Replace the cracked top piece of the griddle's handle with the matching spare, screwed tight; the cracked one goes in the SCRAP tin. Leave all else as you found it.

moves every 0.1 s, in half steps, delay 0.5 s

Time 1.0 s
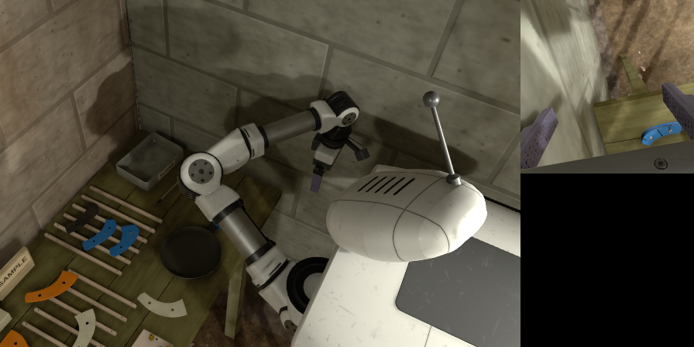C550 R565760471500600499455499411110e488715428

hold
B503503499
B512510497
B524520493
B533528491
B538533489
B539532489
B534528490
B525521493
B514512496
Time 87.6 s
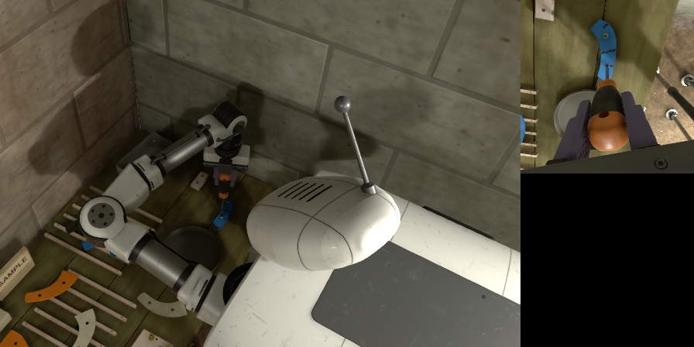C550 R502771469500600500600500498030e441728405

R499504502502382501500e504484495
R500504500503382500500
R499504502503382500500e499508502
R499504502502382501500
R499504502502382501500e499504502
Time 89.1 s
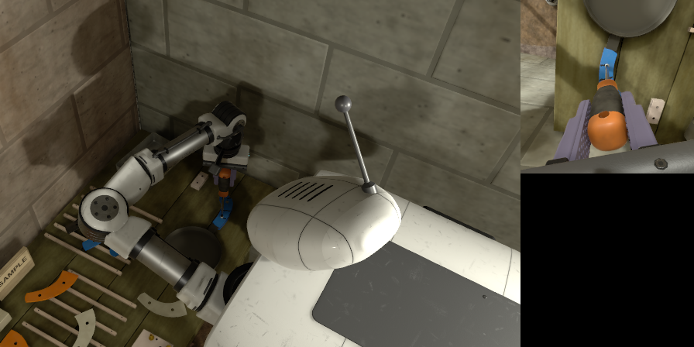C550 R502771469500600500400500497030e443717402

R500502497500392500500e496514505
R500496497500440500500
R498492499500498500500
R500492500499554502500
R500496500497594500500e498518509
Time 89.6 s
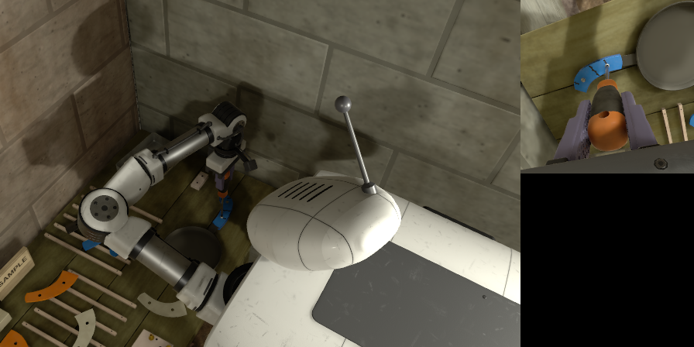C550 R502771469500600500456500410030e443717401

R500498503497612500500
R499498502499614502500e496532512
R499500502500614500500
R500502500498614499500e499512504
R502500501497614500500e502496501
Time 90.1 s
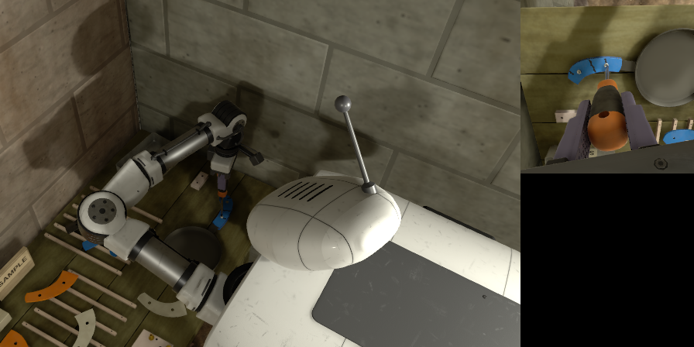C550 R502770469500600500466500406030e442720402

R502498501499614502500e500502503
R502500501500616500500e502498501
R502502501500616500500e500500500
R500500500499614502500e502498501
R500500500499614502500e502498501
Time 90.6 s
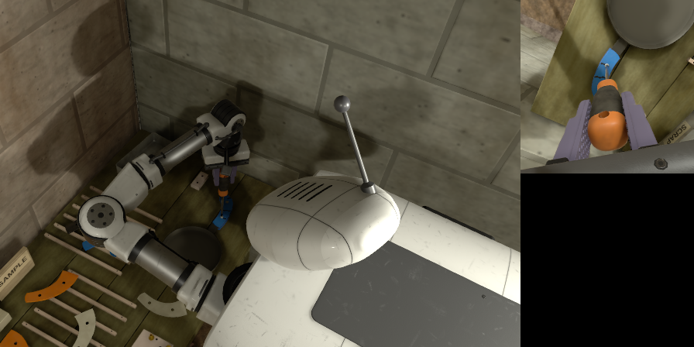C550 R501770469501600500401500484030e441727405

R500500500497614500500e499510504
R502500501498616499500e500498500
R502500501498616499500e500494497
R501498498500614500500e500502500
R501500498500614500500e500502500
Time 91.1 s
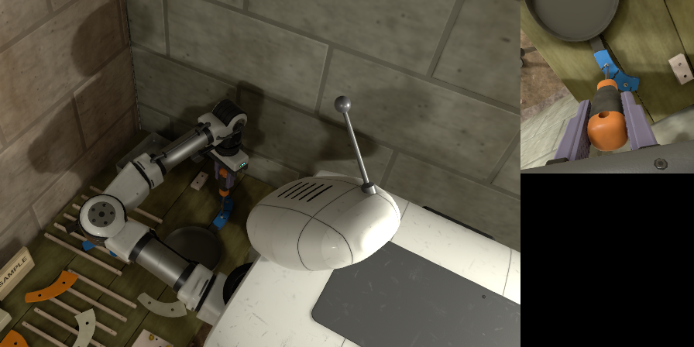C550 R502770469500600500438500578030e441727405

R500500500499616502500e500504503
R500500500499616502500e501492498
R500500500498614499500e500496497
R500498500498614499500e498502499
R500500500498608499500e500496497
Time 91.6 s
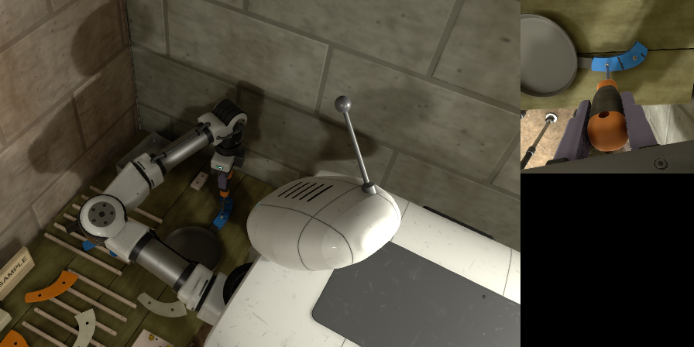C550 R502770469500600500538500593030e441727405

R500500500500568500500
R498500499500524500500
R498498499500504500500
R500500500
hold
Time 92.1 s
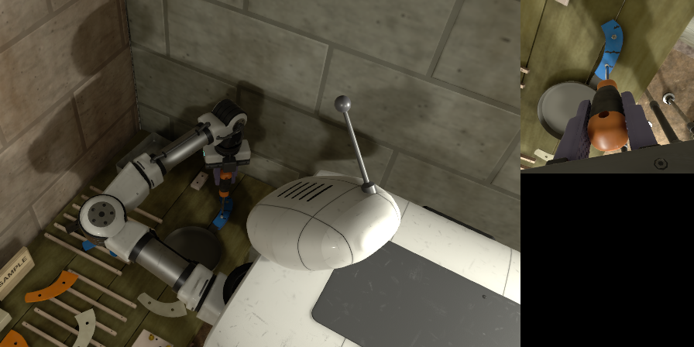C550 R502769469500600500599500512030e441727405

R501506498
R500512497500492500500
R498510499500452500500e502484494
R500504500500408500500e505468491
R500504500500386500500
R500504500500382500500e507462488
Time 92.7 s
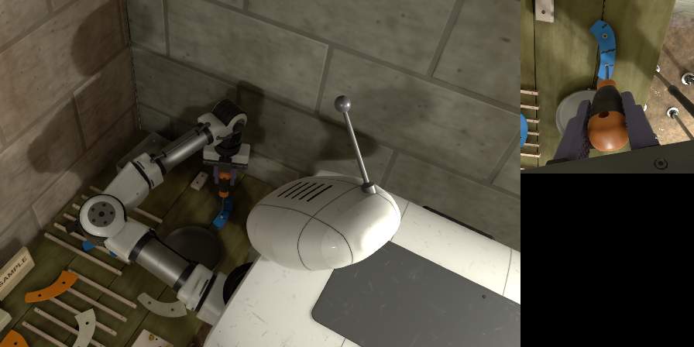C550 R502770469500600500600500492030e441726405

R499504502500382500500
R499504502500382500500e503488497
R499504502502380501500
R500504500502380501500e499506502
R500504500502382501500
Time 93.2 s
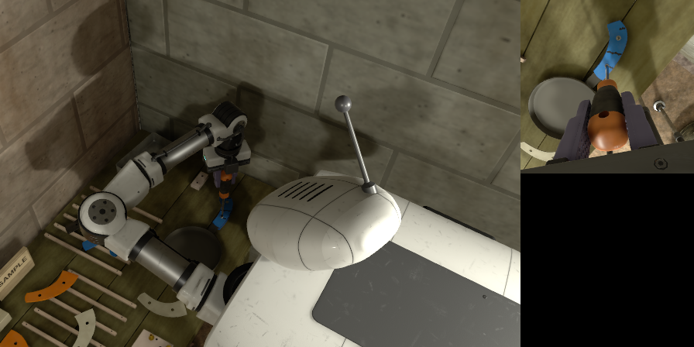C550 R502771469500600500589500546030e442722403

R497504500501382498500e498504499
R497504500501380498500
R497504500500380500500e497510503
R500504500502382501500
R498506499502382501500e499504502
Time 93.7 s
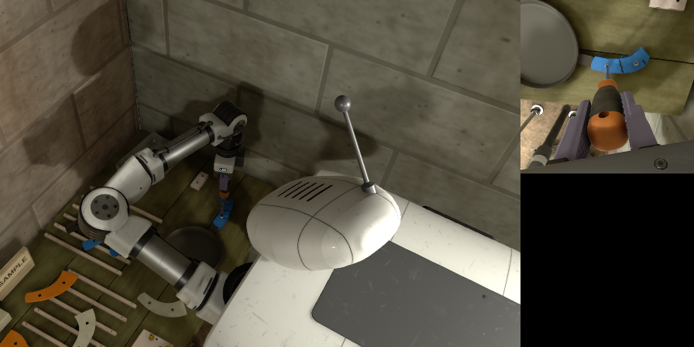C550 R502771469500600500501500600030e443717402

R498506499500382500500e498502499
R497506500500382500500e497506500
R498506499500382500500e500502500
R498506499502388501500
R498506499500428500500
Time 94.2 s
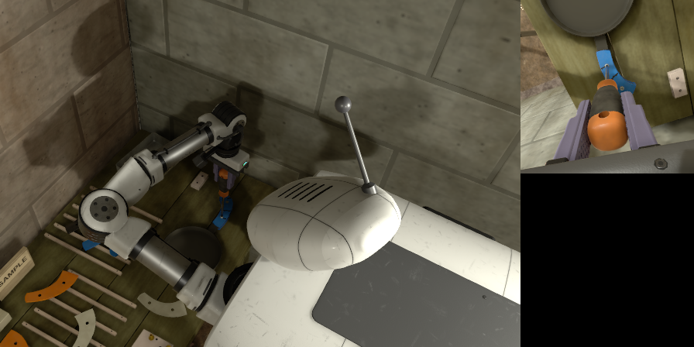C550 R502771469500600500412500547030e443717402

hold
hold
hold
R500498500499510502500
R500490500499524502500
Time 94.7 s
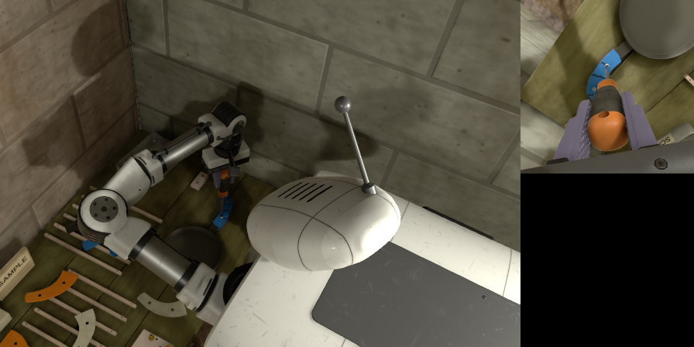C550 R502771469500600500416500446030e443717401

R499490502499556502500
R499496502499586502500e494526511
R500500500499602502500
R503500500497604500500e494532513
R502500501498604499500
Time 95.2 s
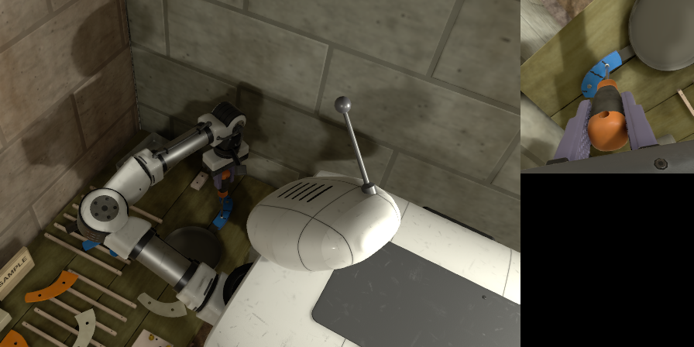C550 R502771469500600500421501439030e443716401

R502500501498604499500e495530509
R500500500500604500500e500508503
R500498500499604502500e500494497
R500498500499606502500e500504503
R502500501500606500500e502498501
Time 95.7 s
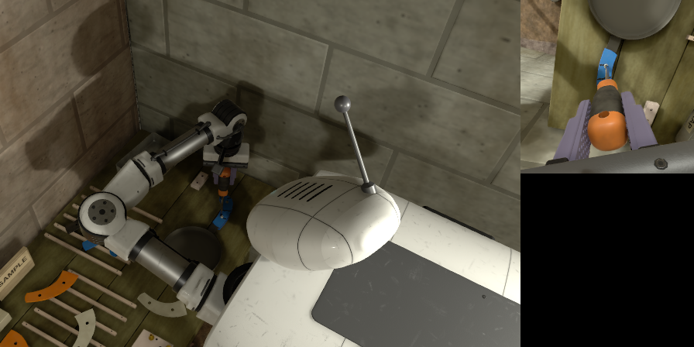C550 R501770469500600500400500509030e442723404

R503502500498604499500e500500500
R501500498499604502500e500500500
R501500498500606500500e500496497
R500500500498606499500e500502500
R500500500497604500500e500498500
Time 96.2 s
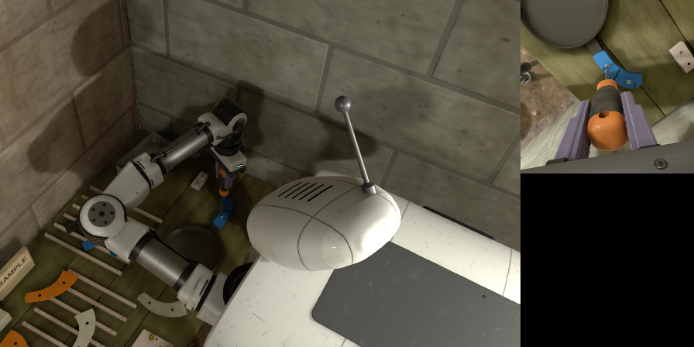C550 R501769469500600500451500587030e441727405

R500500500500596500500e501494498
R500498500500562500500
hold
R500500500500504500500
hold
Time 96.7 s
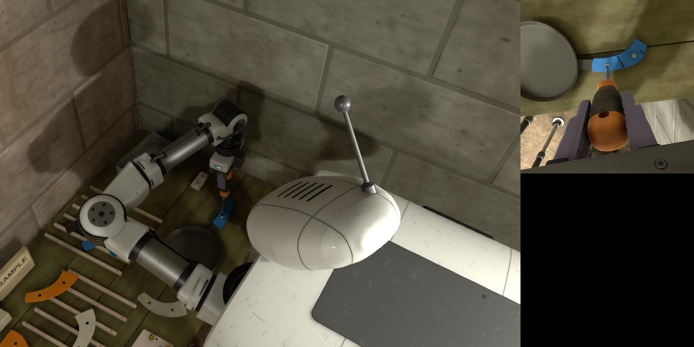C550 R502769469500600500545500589030e441727405

hold
R500506500
R502512501500492500500
R500510503500454500500e503486497
R499504502500412500500e505468491
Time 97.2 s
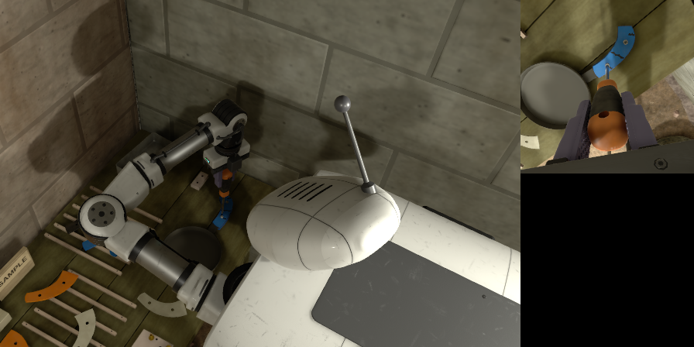C550 R502769469500600500580500560030e441726405

R499504502503390500500
R500504500503386500500e507464488
R499504502502386501500
R499504502500386500500e504484495
R497504500501386498500
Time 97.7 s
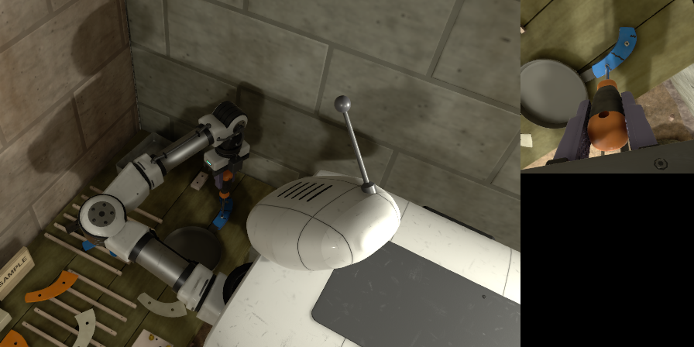C550 R502771469500600500571500570030e441725405

R498504499503386500500e497508500
R500504500502386501500
R499504502500386500500e499504502
R497504500501386498500e498504499
R498504499503386500500
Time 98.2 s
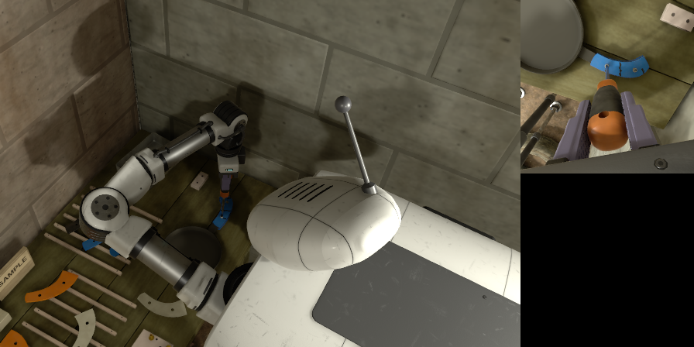C550 R502771469500600500477500597030e443717402

R498504499502386501500e500500500
R498504499502386501500
R498504499500386500500e499506502
R498504499500386500500
R500504500500386500500e497510503
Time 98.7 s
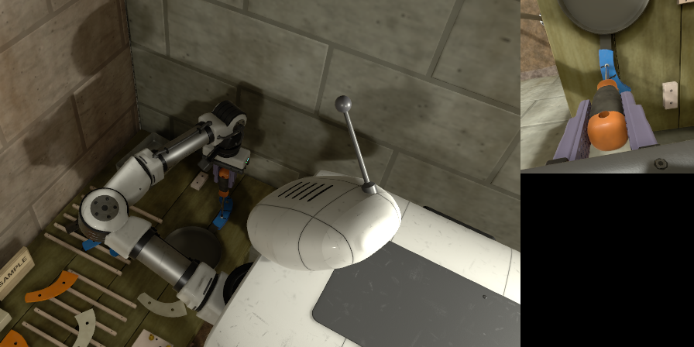C550 R502771469500600500404500529030e443718402

R498504499500386500500
R498504499500386500500e498502499
R500504497502386501500e498502499
R501504498502386501500
R500504500500394500500
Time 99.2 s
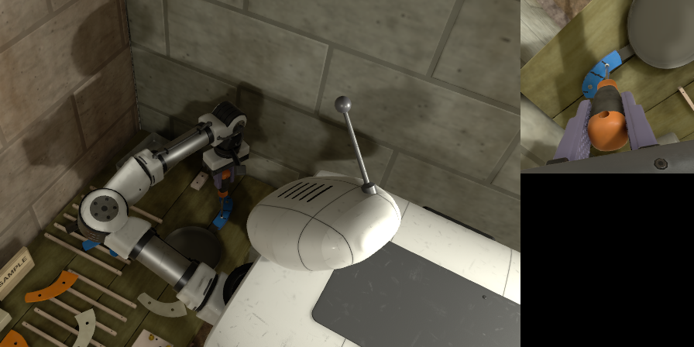C550 R502771469500600500427500432030e443717401

R500504500500434500500
R498504499500476500500
hold
hold
R500494500500500500508
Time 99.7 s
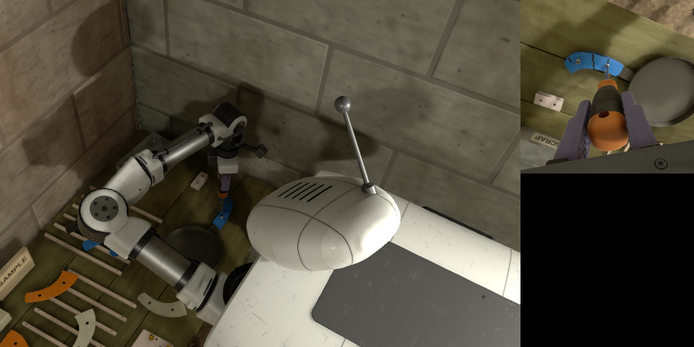C550 R502771469500600500523500403030e443716401

R500482500500502500500e506486499
R495470503499514502500e504488498
R483468505499534502500e500498497
R468480508498566499500e487524494
R452492508498596499500e478542492
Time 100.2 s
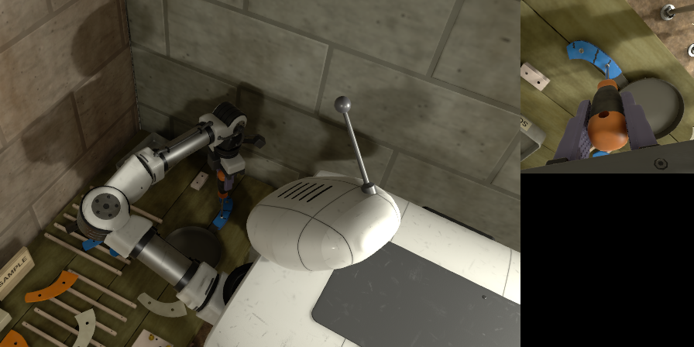C550 R502771469500600500550500414030e444714400

R446500510497610500500e478550495
R446502510499614502500e481550498
R447502511499614502500e482544493
R446500513498612499500e490530497
R448502517494606498500e497504495
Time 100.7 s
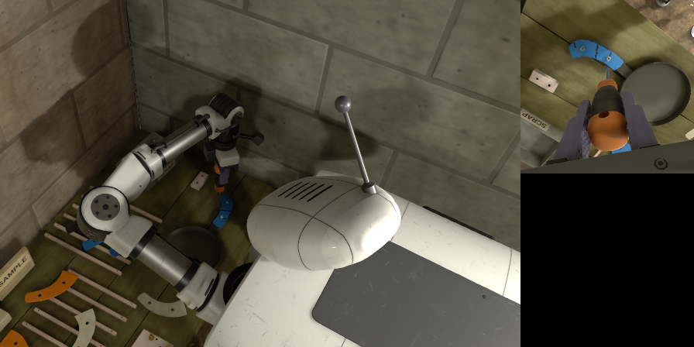C550 R498765470500600500526500403031e443714399

R450506521491600495500e507478501
R452510528485592496500e515482523
R453512536480586496500e526480544
R453514542473578499500e536486563
R452514546470572502500e547484575
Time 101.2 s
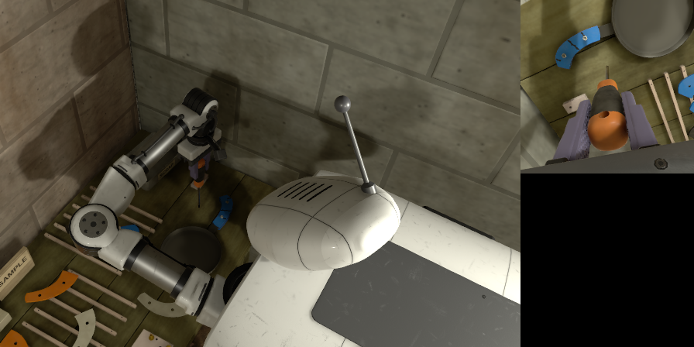C550 R484765473501600500430500428031e438726398

R452516546471568507500e553484574
R455518543474564510500e549494566
R468528533482548509500e532512549
R481538523491528505500e517516530
R496542520499514502500e512506517
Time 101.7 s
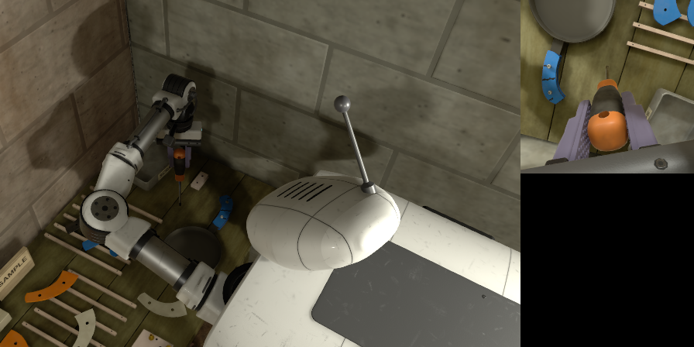C550 R470768481500599483400500503031e443722406

R510540526504504498500e513502516
R522536536509500495500e513508519
R531540548515500491500e510522519
R538562564525502485500e500536513
R537576569531500481508e491546508
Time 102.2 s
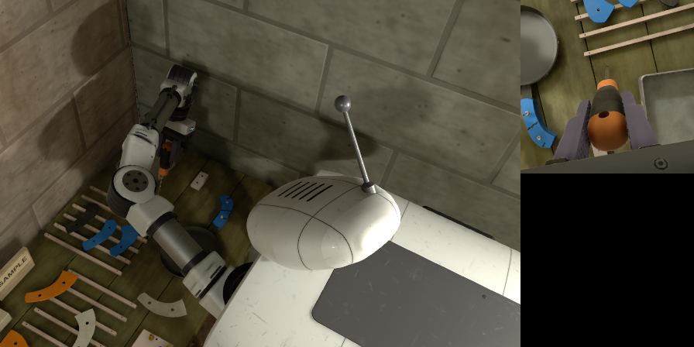C550 R460775491483593468413500549031e453722421

R536574560527500483500e496548512
R535576555525500485500e492558506
R527576546520500488500
R519570534518500491500
R512560523513500493500
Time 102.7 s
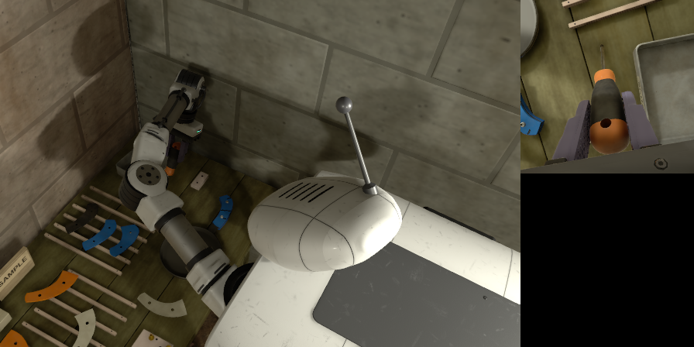C550 R466785501486596476414500551032e458726427

R509550515509500495500
R505542509507500495500
R503534505505500497510
hold
R502506501
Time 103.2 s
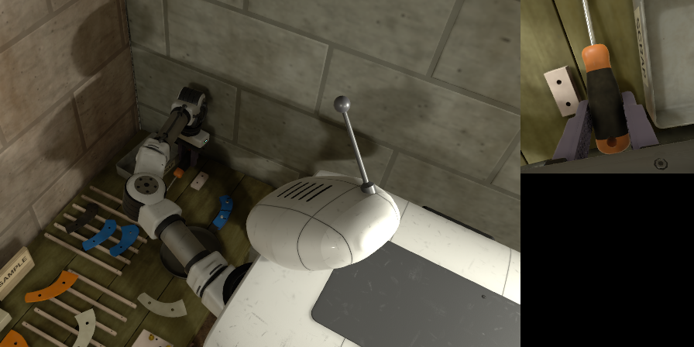C550 R474805514497600494414500551032e457739430

hold
R500498500
R500480500
R500462500e500472497
R500452500
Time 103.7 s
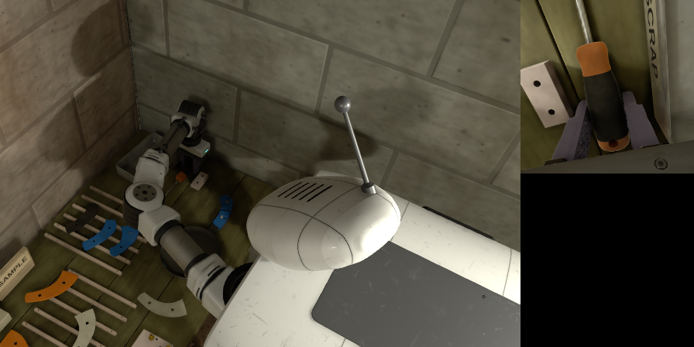C550 R475814517500600499414500551039e456746430

R500456500
R500474500
R500490500
hold
hold
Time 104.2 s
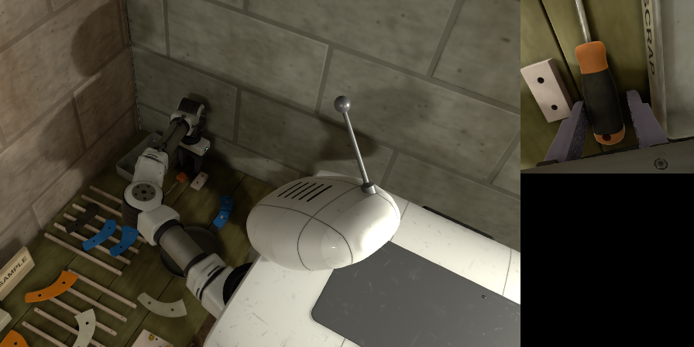C550 R475811517500600500414500551042e456744429

R518502481500496500497
R536502459500490500500
R550500442500486500500e471488466
R561500431500484500497e474482469
R566500425500484500500e474484466
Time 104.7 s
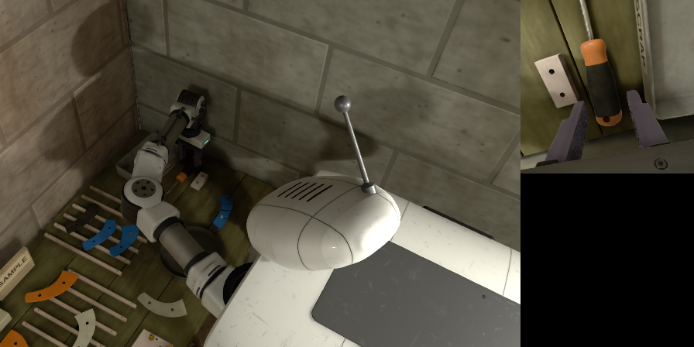C550 R475804517500600500414500551042e456740429

R568500423498482499497e480488474
R566500425498482499500e483488476
R567502428500484500497e486486479
R556500437500486500500e491488485
R545502451498488499497e495492491
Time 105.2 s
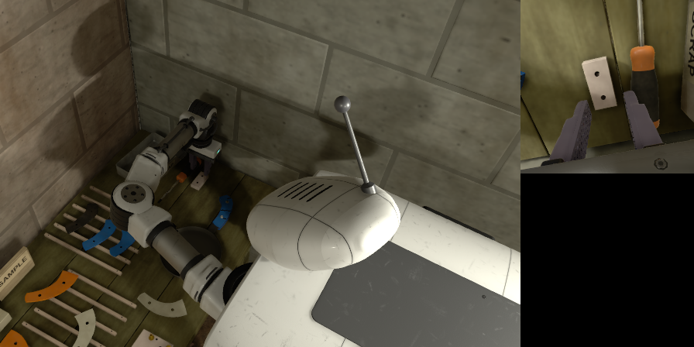C550 R485804506500600500410499543035e451738423

R524506473
R508510491498498499497
R500508500
R499504502500500500497
hold
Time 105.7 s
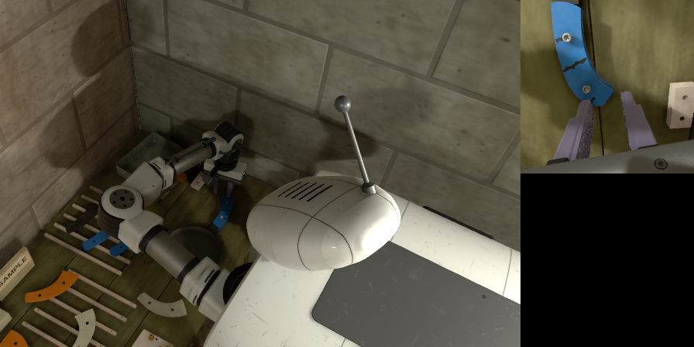C550 R503804486499600501404499529029e447734417

R500500500500500500497
hold
R497504500
R497510500
R497514500
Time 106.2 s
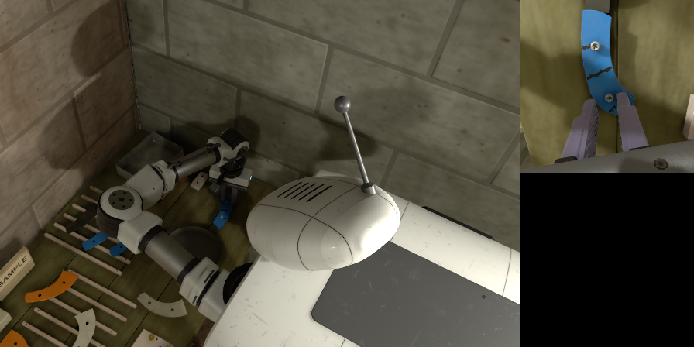C550 R506806483500600500403500525020e446735417

R500516500
R500514500
R500510500
hold
R500502500
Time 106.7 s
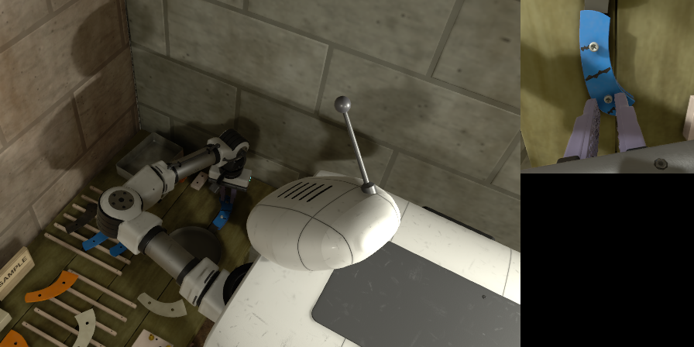C550 R505807483500600500403500525017e446735417

R500500500500500500483
hold
hold
hold
hold
